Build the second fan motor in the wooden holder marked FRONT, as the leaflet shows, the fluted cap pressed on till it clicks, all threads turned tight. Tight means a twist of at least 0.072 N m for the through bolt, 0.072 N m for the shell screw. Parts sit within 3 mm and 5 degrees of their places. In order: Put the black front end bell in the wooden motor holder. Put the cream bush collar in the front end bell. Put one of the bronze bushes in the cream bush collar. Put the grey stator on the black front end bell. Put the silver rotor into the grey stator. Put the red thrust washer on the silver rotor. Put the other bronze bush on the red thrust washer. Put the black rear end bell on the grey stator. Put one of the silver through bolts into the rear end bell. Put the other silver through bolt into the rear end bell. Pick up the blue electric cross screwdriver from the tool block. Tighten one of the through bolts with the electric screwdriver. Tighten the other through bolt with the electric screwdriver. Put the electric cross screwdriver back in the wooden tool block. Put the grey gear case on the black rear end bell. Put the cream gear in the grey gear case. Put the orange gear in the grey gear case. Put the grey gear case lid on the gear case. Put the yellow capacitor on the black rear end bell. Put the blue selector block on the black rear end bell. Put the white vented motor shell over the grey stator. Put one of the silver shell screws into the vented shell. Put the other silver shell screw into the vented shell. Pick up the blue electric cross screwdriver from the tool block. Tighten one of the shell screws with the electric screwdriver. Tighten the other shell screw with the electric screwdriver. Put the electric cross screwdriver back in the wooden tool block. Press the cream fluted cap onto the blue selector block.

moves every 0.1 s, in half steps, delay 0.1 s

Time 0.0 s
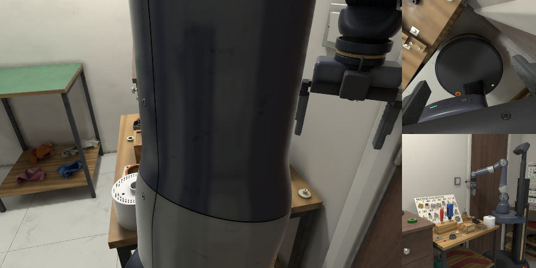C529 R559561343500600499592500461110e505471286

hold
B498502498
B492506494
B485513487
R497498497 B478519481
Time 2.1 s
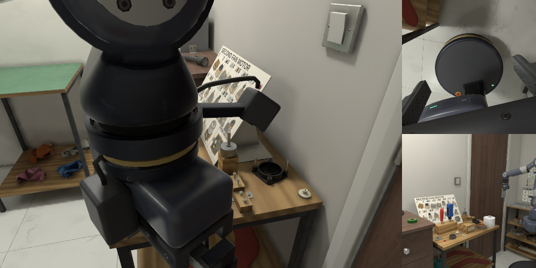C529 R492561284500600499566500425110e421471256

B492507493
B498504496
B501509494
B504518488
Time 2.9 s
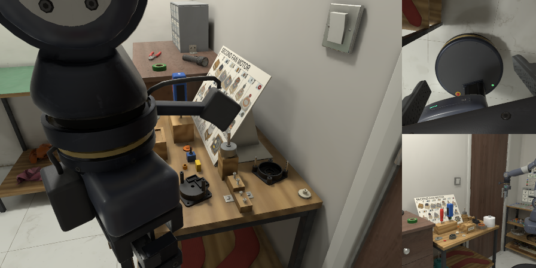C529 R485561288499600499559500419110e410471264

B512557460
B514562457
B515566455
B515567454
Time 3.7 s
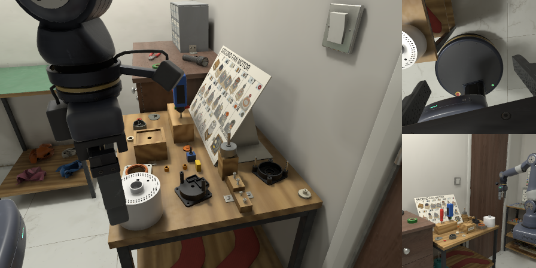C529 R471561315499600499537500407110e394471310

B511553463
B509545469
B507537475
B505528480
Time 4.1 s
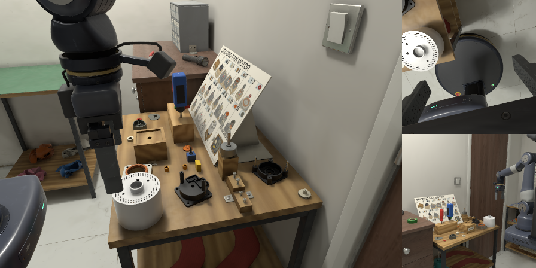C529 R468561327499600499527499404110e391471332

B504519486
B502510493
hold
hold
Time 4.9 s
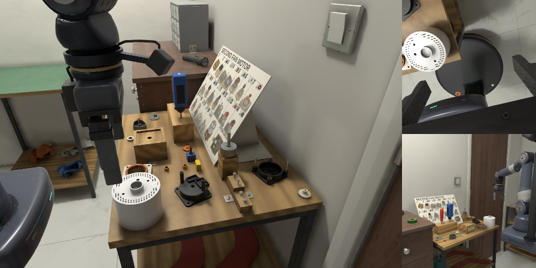C529 R468561331499600499523500403110e390471340

R542496532502494498500
R563508551503492497500
R582522566503490497500
R594532573503486495500
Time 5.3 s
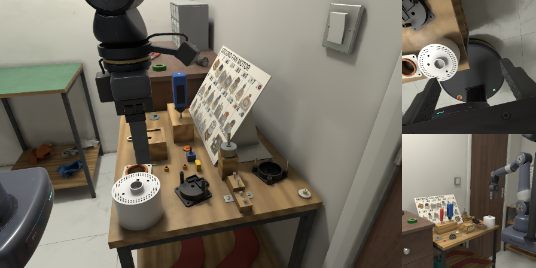C529 R479561339501600501528500404079e397472340

R597538575503484495500
R595540575505482495500
R595544577506480492500
R595544575504480491500
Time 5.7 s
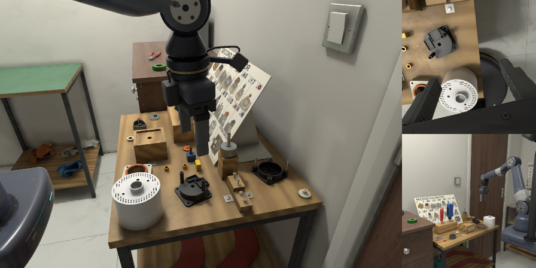C529 R500569355503600503539502408079e417478344

R595546575504480491500
R595546575505480493500
R594548571504482491500
R592550572504482491500
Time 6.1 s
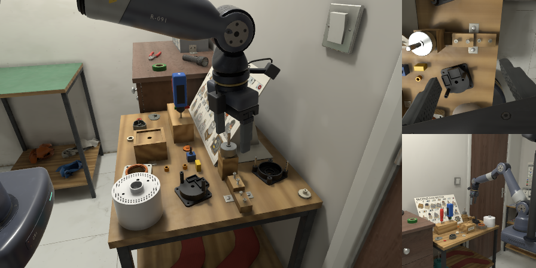C529 R520579372507600507553502415079e436489351

R590554572504482491500
R589560568505484493500
R579564560503486493500
R564564549503490493500
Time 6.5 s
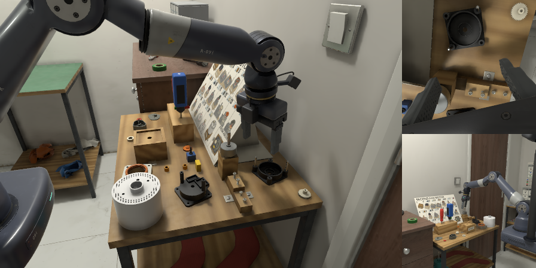C529 R540592387511599510563501422079e453506359

R542552534503492495500
R523538513501496496500
R509518502
R502506500
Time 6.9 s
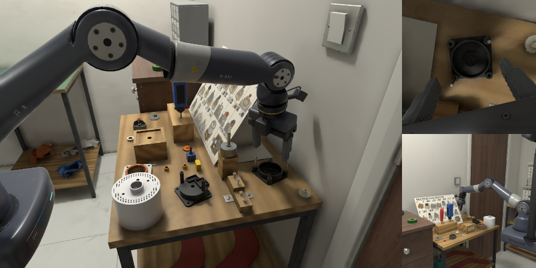C529 R548603393513599511566500425079e462521364

hold
hold
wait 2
R497496497
hold
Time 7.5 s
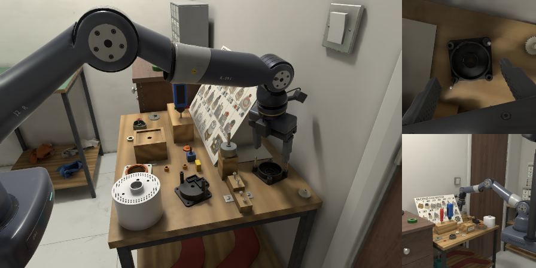C529 R548603393513598511566500425079e462521364

hold
R498498498
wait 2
R500508500
R502520502500498500500
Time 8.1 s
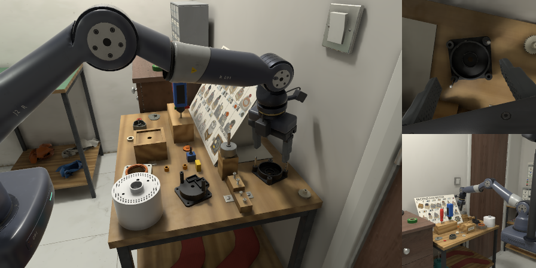C529 R548603393513598511566500425079e462521364

R505534503
R505542503500498500500
R502546502
R500546500
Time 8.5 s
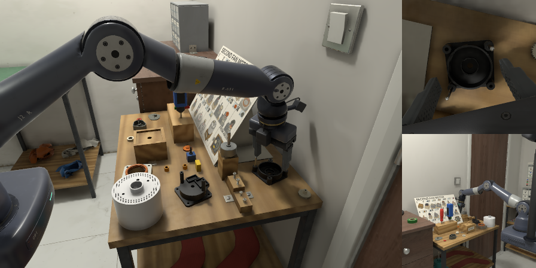C529 R549611393513599511567500426079e464526365

R498536498
R498522498
R498510498
hold
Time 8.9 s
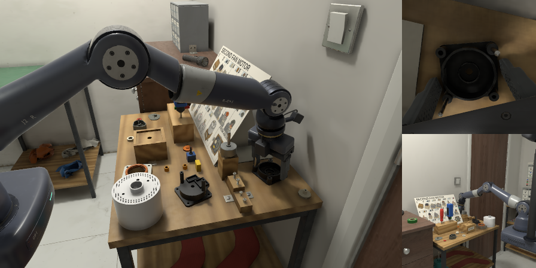C529 R549618393513599511567500426079e465529365

hold
R500496498500500500476
hold
hold
hold
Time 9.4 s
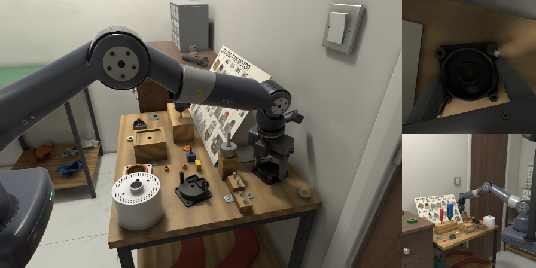C529 R549618393513599511567500426067e465530365

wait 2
R498496498
R498482498
R497462497
R497430495
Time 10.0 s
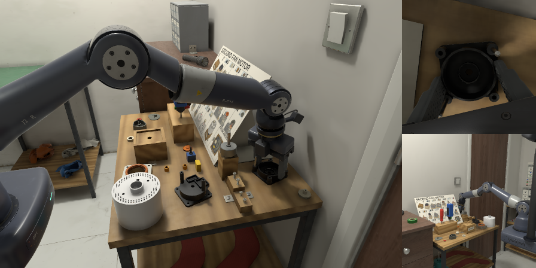C529 R549617393513599511567500426066e465529365

R496404491
R494392491
R485394489
R464404484500502500500
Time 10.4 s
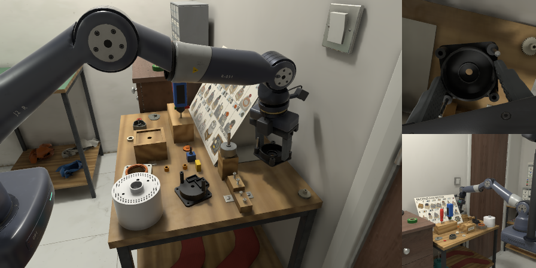C529 R548599392513599511567500426066e461520363

R437418477500504500500
R410434475500506502500
R391450479500508502500
R376468497500512502500
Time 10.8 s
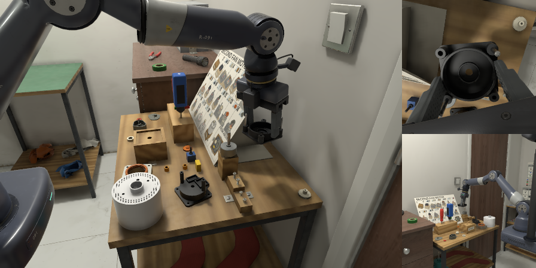C529 R536581388513598511565500424066e449501360

R371484517500512502500
R373500535500514500500
R378512548500514500500
R382520557500514502500
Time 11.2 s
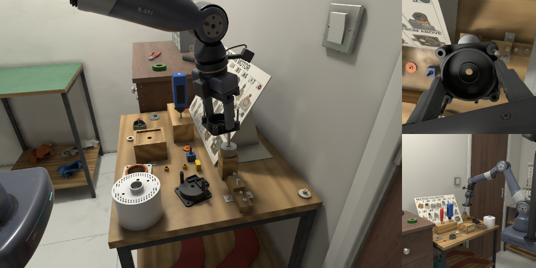C529 R509577391515598510558500418066e428484358

R385522561500514502500
R387524564500514502500
R385528565500512502500
R389534564500512502500
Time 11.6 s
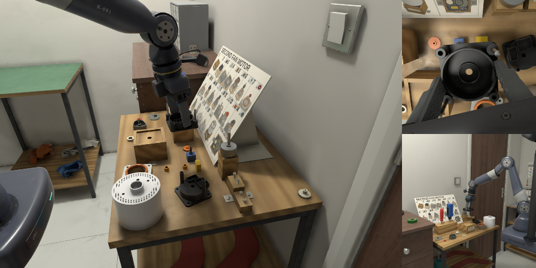C529 R484582405515598508549500413066e415479361

R397538562500510500500
R419546551500508500500
R445550537502506502500
R472548523
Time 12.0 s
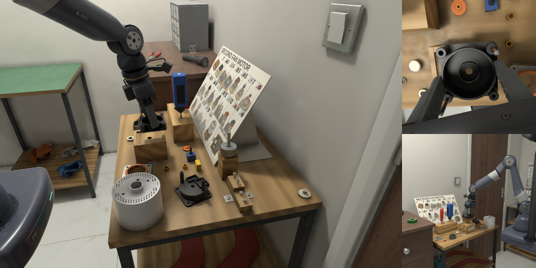C529 R463591418517598506542499409066e408479367

R490540510
R498522502
hold
R500498498
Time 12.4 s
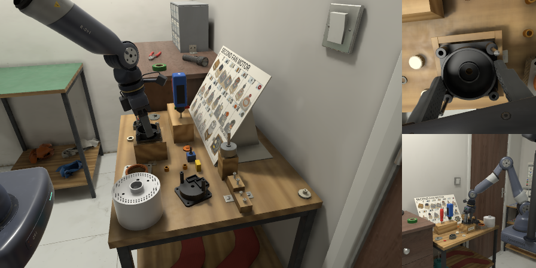C529 R459599421516598507541500409066e411481372

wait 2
R500500500500498502500
R500504500502498502500
R500506498502498502500
R500504498
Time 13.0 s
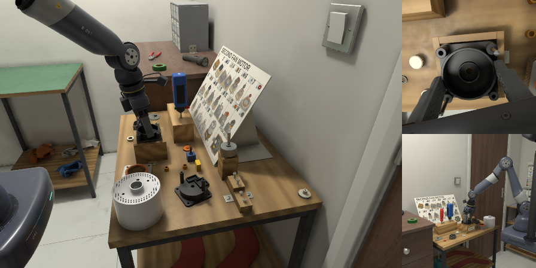C529 R459600422515599508542501409066e411481373

hold
R500500498
hold
R501500496
R503500495
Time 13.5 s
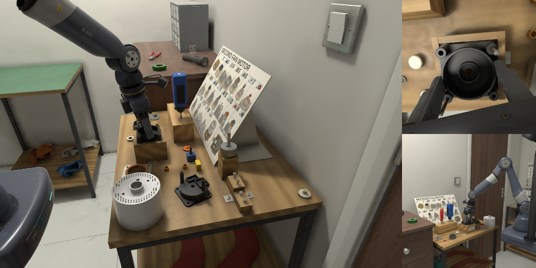C529 R459601422514599508542502409066e412482373

R503500497
R502500498
R500500498
R498500498500500498500
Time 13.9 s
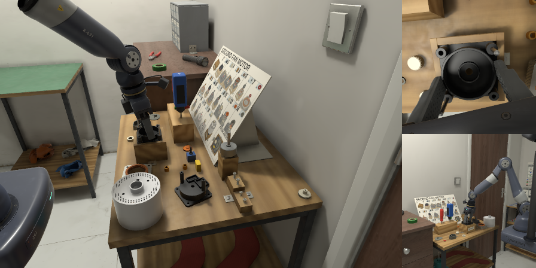C529 R460601421514599508542502409066e412482373

R498500498
R498502498498500498500
R500504498
R500504498500500498500
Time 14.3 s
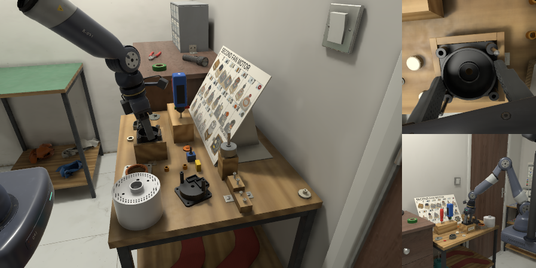C529 R460602421515599508542500409066e412482373

R500502498
hold
R500500498
hold
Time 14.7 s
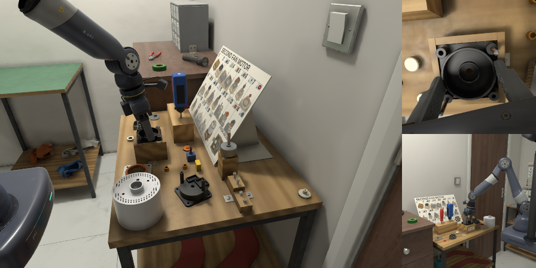C529 R460603421516598507542500409066e412482374

hold
R500500498500500500510
R500500498500500500507
hold
hold
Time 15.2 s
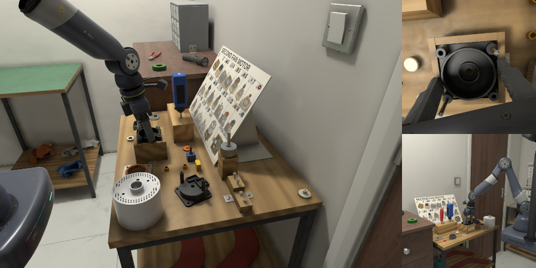C529 R460603421516598507542499409073e412482374

R500492498
R500478498
R500460498
R498444498
R496444501500502500500
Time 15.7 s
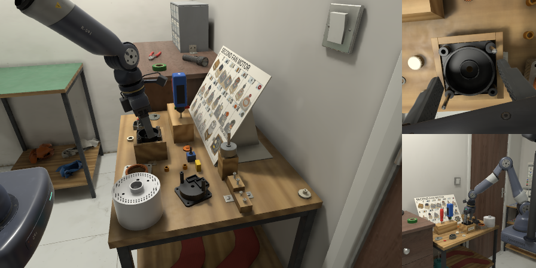C529 R460598422516598507542500409073e410481372

R491456506500504502500
R476472522501508504500
R456482541500516508500
R440492554500524510500
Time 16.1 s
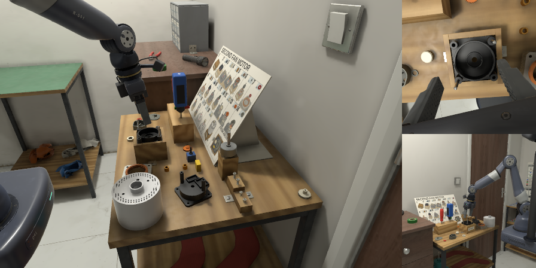C529 R457589424515599507539500408073e406478368

R434506560499530513500
R439524557499532513500
R449546546499530513500
R464564531499530513500
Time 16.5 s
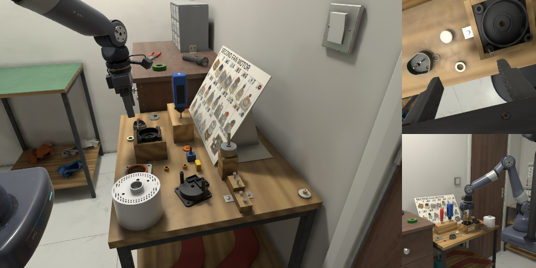C529 R444590437509600503519502402073e404481376

R476580520496528511500
R486576509498522509500
R493556504499514504500
R498530498500508502500
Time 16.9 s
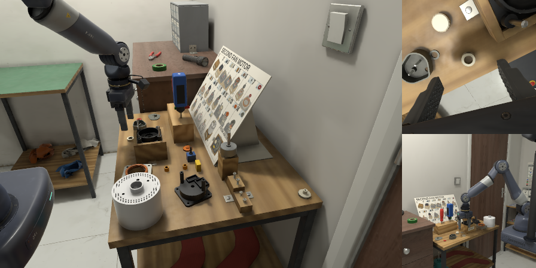C529 R438606442501600500498500400073e409489388

R500512498
hold
hold
R500506500500500500463
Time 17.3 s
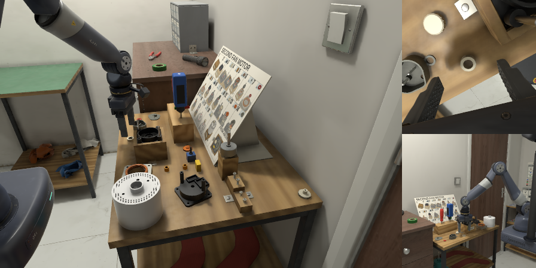C529 R438610442500600500495500400073e410491390

R502518500
R502530500
R502534498
R500530498
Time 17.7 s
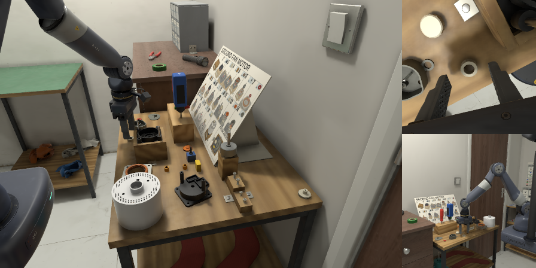C529 R439615442500600499495499400047e411493392

R500520498
R500510498
hold
hold
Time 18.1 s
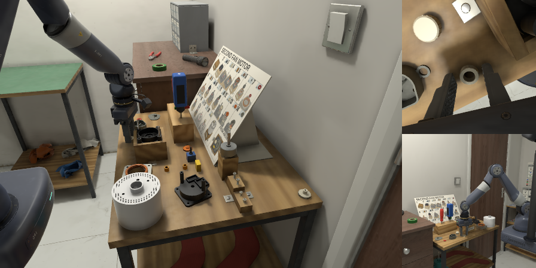C529 R439619442500600500495500400036e412495395

hold
R500498498500500500476
hold
hold
hold
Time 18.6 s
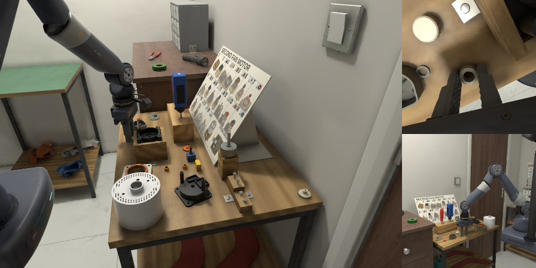C529 R439619442500600500495500400023e413495395

hold
hold
R500490498
R498474498500498500500
R501446496502492500500
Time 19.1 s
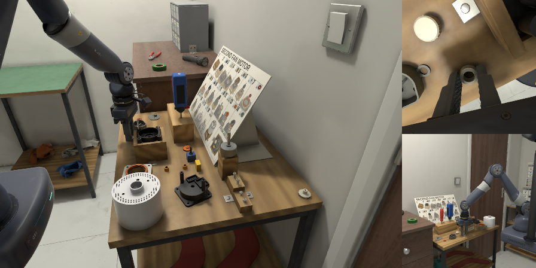C529 R439618442500600499495499400023e412495395

R505414493502484500500
R513394485500474500500
R525390474498466500500
R542408460498464500500
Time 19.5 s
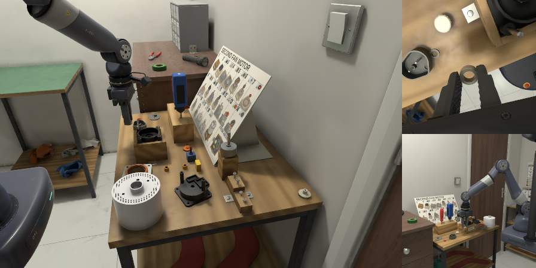C529 R441599440500600500510500401023e408487385

R554436447500466500500
R562466439500468500500
R566494436500472500500
R558524446498476498500
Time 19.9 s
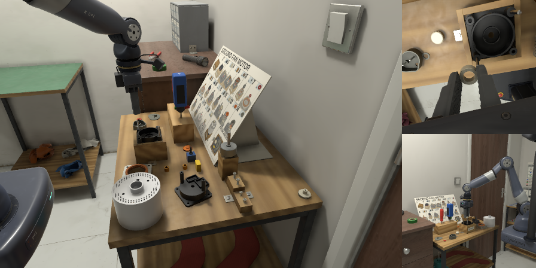C529 R453587429500600500534501406023e408481374

R539550463498480498500
R522560479500486498500
R510554490500492500500
R501534496
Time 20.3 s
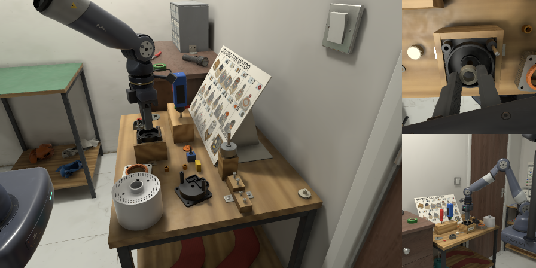C529 R460598422500600500546500411023e415484375

R500514498
hold
hold
R498498498500500498500
R500504498495500495500
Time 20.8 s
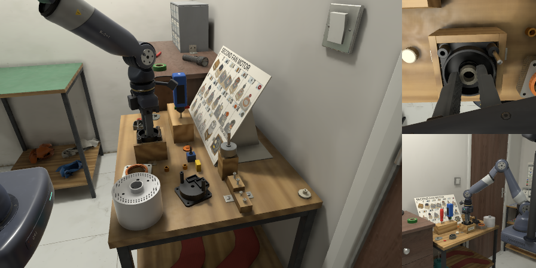C529 R460601422499600499547500412023e417485376

R500508498490500494500
R500508498493500495500
hold
R499502496
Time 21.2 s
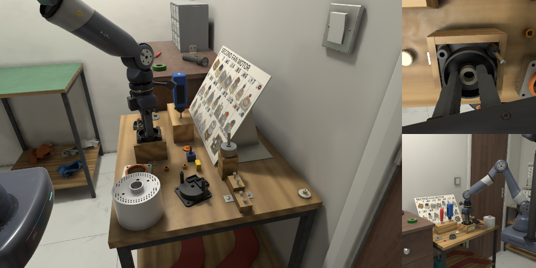C529 R460602422503600495547494412023e417486378

R500502498
hold
R500500500
R498500500
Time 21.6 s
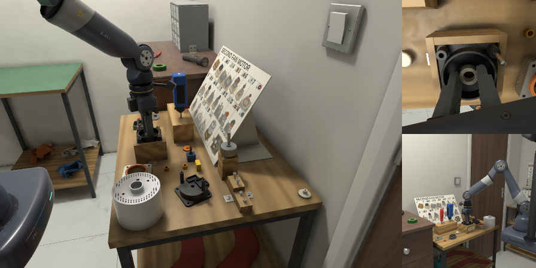C529 R460603422503600495547494412023e417486379

hold
hold
R500500498502500502500
R500502498504500501500
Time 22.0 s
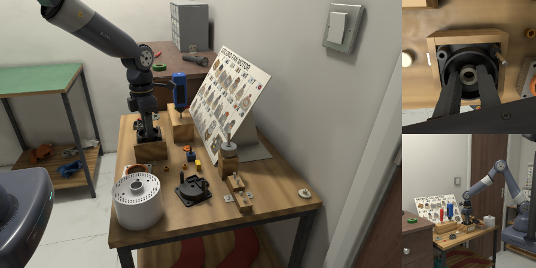C529 R460603422503600494547494412023e417486379

R501502496505500503500
R501500496507500503500
R502500498507500503500
hold
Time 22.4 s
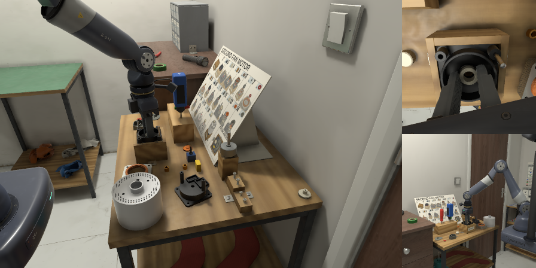C529 R460604422501600498547498412023e418486378

hold
hold
R498498498500500500510
R498498498500500500505
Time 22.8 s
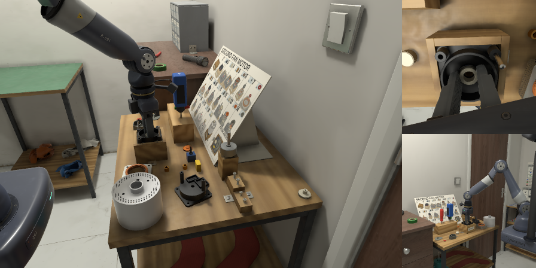C529 R460604422501600500547499412023e418486378

hold
hold
R499492496
R499478496
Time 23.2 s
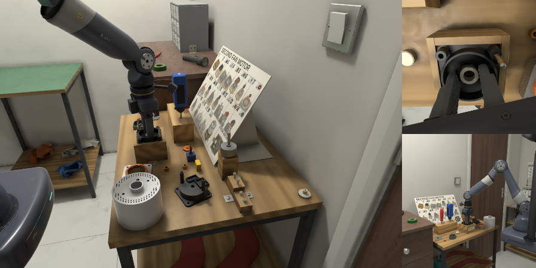C529 R460604422501600499547499412028e418486378

R501456496500496500500
R504434491500492502500
R512432479500486502500
R523444464500482500500
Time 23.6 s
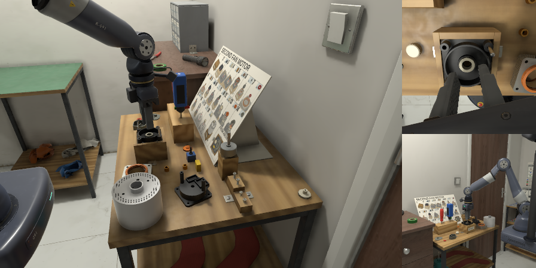C529 R461593421500600500551500414028e415483373

R535468447500478500500
R546492430500472500500
R547518426500466500500
R543542435500466498500
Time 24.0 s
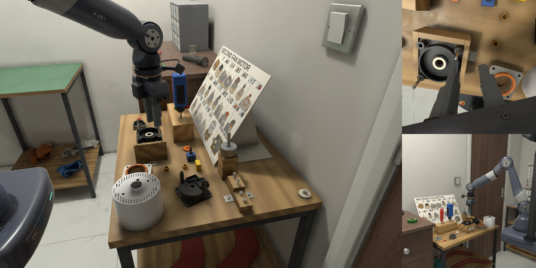C529 R469588408500600500566500425028e414480366

R532566450500468498500
R521584467500472498500
R512578481500478500500
R504558491500486500500
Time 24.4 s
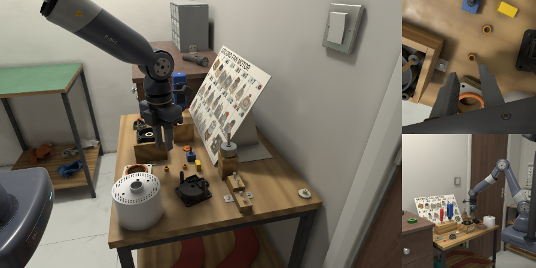C529 R475603399500600500581500442028e423484366

R501534496500492498500
hold
hold
hold
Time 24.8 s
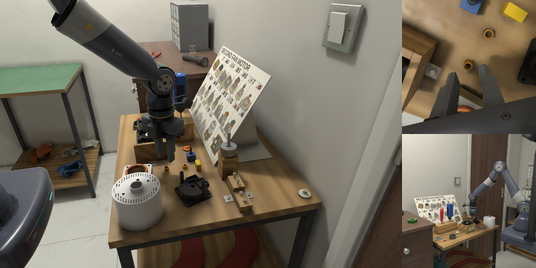C529 R475610399500600500584500446028e428487369

R498508498
R496520499
R496530499
R498536498
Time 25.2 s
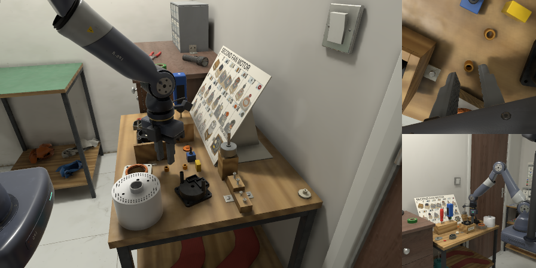C529 R475613399500600500584500446028e428488369

R500532498
R500522498
R500510498
hold
